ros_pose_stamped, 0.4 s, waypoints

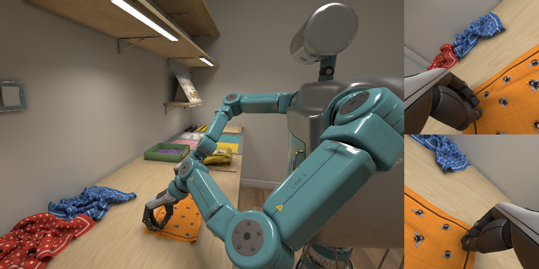R 560 -145 795, 2 0 -100, 98 -18 2, 0, tips 14 44 125, 22 50 126, 5 48 125. L 550 133 793, 2 0 -100, -98 -18 -2, 2, tips 16 -41 121, 21 -57 123, 4 -58 123. Base. Camera 308 655 1220, 20 -96 -22, -98 -20 1
right_pose: {position: {x: 0.5601, y: -0.1454, z: 0.7953}, orientation: {x: 0.769, y: 0.639, z: 0.008, w: 0.006}}
right_gripper: {position: 0.0000}
right_thumb: {thumb_x: 0.0140, thumb_y: 0.0441, thumb_z: 0.1250}
right_index: {index_x: 0.0216, index_y: 0.0500, index_z: 0.1256}
right_middle: {middle_x: 0.0046, middle_y: 0.0483, middle_z: 0.1253}
left_pose: {position: {x: 0.5499, y: 0.1330, z: 0.7927}, orientation: {x: -0.767, y: 0.642, z: -0.008, w: 0.010}}
left_gripper: {position: 0.0017}
left_thumb: {thumb_x: 0.0161, thumb_y: -0.0408, thumb_z: 0.1211}
left_index: {index_x: 0.0210, index_y: -0.0567, index_z: 0.1232}
left_middle: {middle_x: 0.0043, middle_y: -0.0583, middle_z: 0.1234}
base: {forward: 0.0000, left: 0.0000, turn_left: 0.000}

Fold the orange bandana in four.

right_pose: {position: {x: 0.5605, y: -0.1465, z: 0.8043}, orientation: {x: 0.769, y: 0.639, z: 0.007, w: 0.006}}
right_thumb: {thumb_x: 0.0167, thumb_y: 0.0605, thumb_z: 0.1192}
right_index: {index_x: 0.0202, index_y: 0.0384, index_z: 0.1209}
right_middle: {middle_x: 0.0042, middle_y: 0.0445, middle_z: 0.1234}
left_pose: {position: {x: 0.5497, y: 0.1329, z: 0.8008}, orientation: {x: -0.767, y: 0.642, z: -0.006, w: 0.008}}
left_gripper: {position: 0.0004}
left_thumb: {thumb_x: 0.0161, thumb_y: -0.0437, thumb_z: 0.1201}
left_index: {index_x: 0.0211, index_y: -0.0526, index_z: 0.1222}
left_middle: {middle_x: 0.0043, middle_y: -0.0574, middle_z: 0.1235}
base: {forward: 0.0002, left: -0.0003, turn_left: 0.000}
